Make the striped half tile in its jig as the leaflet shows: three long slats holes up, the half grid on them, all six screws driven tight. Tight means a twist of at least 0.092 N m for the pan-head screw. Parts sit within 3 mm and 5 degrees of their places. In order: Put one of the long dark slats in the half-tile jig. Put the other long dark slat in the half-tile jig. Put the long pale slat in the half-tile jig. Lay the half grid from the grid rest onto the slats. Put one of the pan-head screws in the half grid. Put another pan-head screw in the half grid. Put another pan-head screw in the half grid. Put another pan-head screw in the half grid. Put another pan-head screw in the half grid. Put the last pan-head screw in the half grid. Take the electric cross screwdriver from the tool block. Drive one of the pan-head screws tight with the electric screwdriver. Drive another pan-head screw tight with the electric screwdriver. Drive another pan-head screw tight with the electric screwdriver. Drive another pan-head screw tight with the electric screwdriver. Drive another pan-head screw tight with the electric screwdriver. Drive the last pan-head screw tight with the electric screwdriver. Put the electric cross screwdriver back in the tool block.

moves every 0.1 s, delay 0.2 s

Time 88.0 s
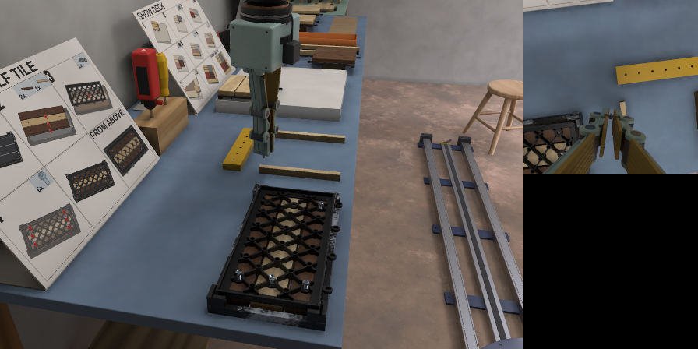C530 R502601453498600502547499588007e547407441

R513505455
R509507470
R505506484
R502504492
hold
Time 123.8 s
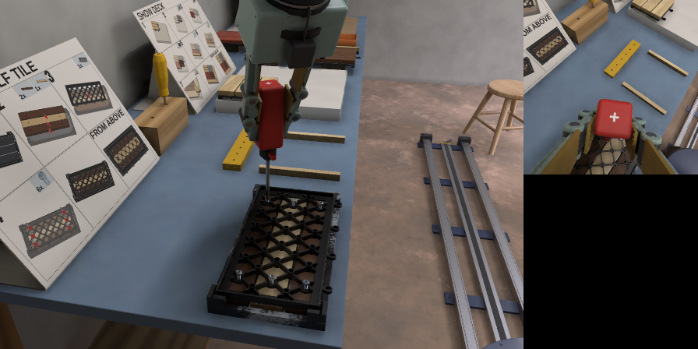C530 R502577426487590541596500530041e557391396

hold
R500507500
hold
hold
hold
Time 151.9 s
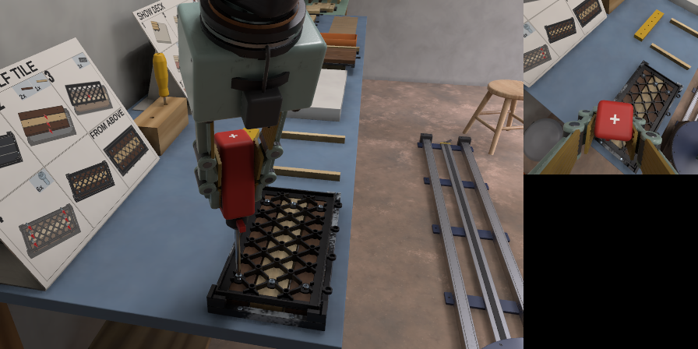C530 R490577377489592539596499528041e557399366

hold
R500506500
R500506500
R500506500
hold
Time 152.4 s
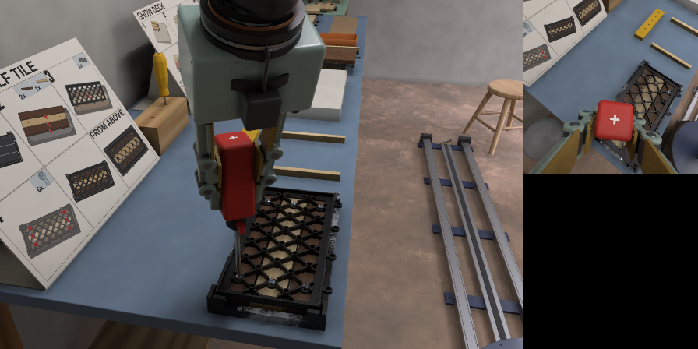C530 R490578377490592538596499528041e557399366

R500506500
hold
R500506500
hold
hold
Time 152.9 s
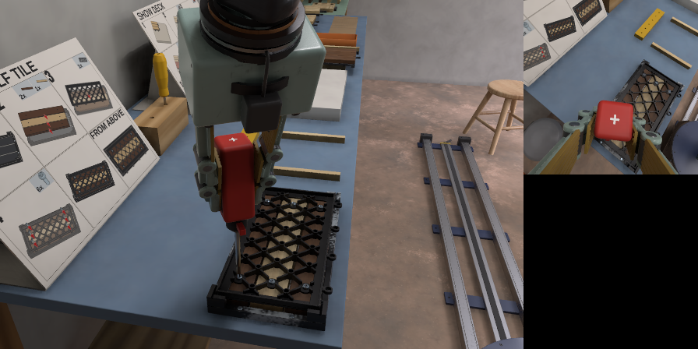C530 R490578377490592539596499528041e556400366

hold
hold
hold
hold
hold
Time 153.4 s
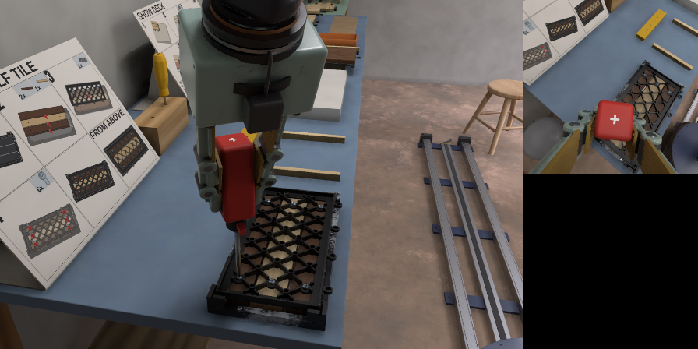C530 R490578377489592538595499530041e556400366

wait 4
R500503501
R501501501499502500500
R501500500499496500500
R500497500499490500500
R499484501499492499500
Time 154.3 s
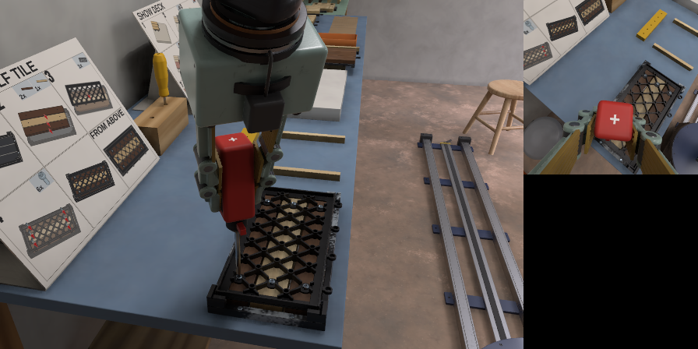C530 R490578377488592538595499531041e557399366

R497469504500497499500
R492463517500497499500
R486467531500494500500
R481480543500492499500
R478491548500490500500
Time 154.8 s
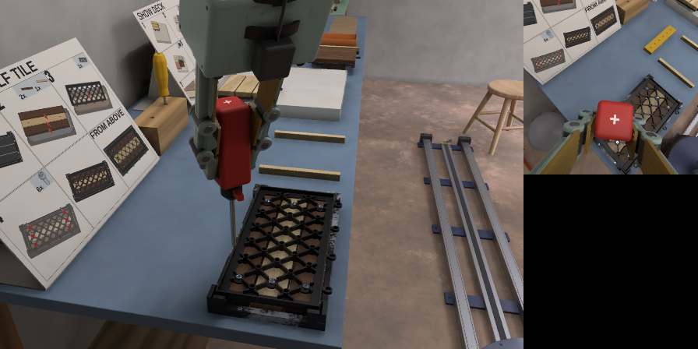C530 R487566382483592536590499543041e563391371

R476498550501489501500
R478498549501489502500
R478496548501489502500
R477497549501490501500
R477498550501490501500
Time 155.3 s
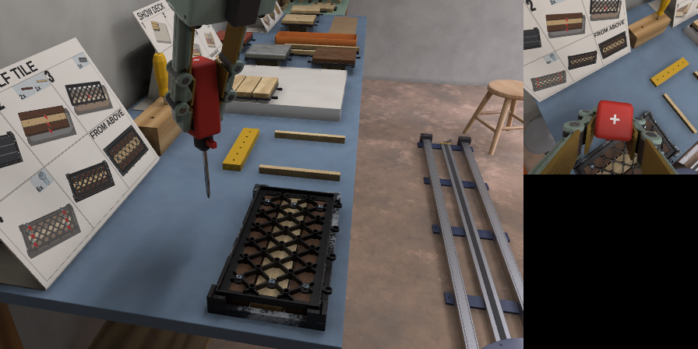C530 R476562409478592531580499560041e562387391

R477497550501489502500
R477497549501489502500
R477497549501490501500
R477498549501490501500
R477497549501489501500
